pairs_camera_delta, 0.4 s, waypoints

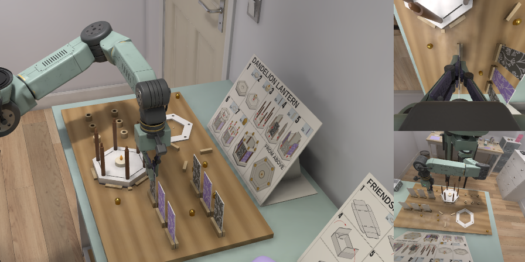R -120 109 1433, -5 81 58, 93 -17 32, 1. Base. Camera 1054, 5 -81 -58

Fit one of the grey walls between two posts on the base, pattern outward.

position x=-15 y=-67 z=-43 rotation rx=-0.1 ry=-0.1 rz=+0.1 grip=-1
